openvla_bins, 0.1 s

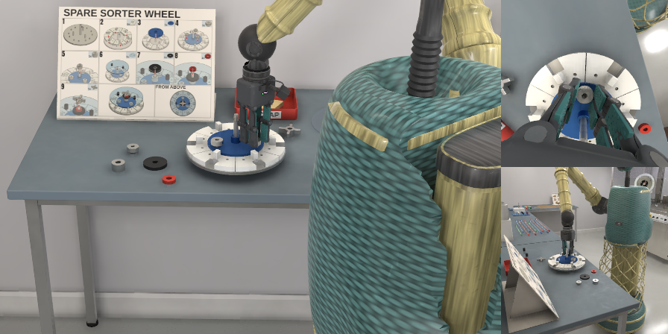R 10 -77 1996, -2 88 47, -70 32 -64, 27. Base. Camera 958, 2 -88 -47

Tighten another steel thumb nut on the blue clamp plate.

127 128 128 128 168 149 1 128 128 128
